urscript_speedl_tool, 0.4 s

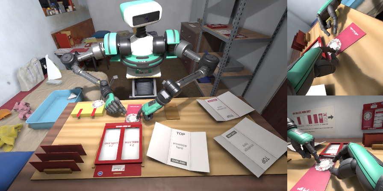R -134 500 520, 71 60 -37, -12 -41 -90, 5, tips 15 32 124, 16 61 126, 6 44 74, -10 41 66, -21 40 60. L 7 519 471, 1 100 -7, 100 -1 0, 0, tips 33 -78 94, 29 -112 121, 6 -40 64, -9 -38 58, -22 -38 54. Base. Camera 542, -3 60 80, 100 5 0

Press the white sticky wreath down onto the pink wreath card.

speedl(in_tool([-0.001, 0.007, -0.012, 0.05, -0.07, 0.02]), a=5) # right
rq_move(222) # right
set_thumb([-0.001, -0.013, 0.000]) # right
set_index([-0.002, 0.014, 0.000]) # right
set_middle([0.000, 0.000, 0.000]) # right
set_ring([0.000, 0.000, 0.000]) # right
set_little([0.000, 0.000, 0.000]) # right
speedl(in_tool([0.004, -0.009, -0.023, 0.00, 0.00, 0.00]), a=5) # left
rq_move(255) # left
set_thumb([0.000, 0.000, 0.000]) # left
set_index([-0.001, 0.007, -0.001]) # left
set_middle([0.000, 0.000, 0.000]) # left
set_ring([0.000, 0.000, 0.000]) # left
set_little([0.000, 0.000, 0.000]) # left
set_base([0.000, 0.000, 0.000])
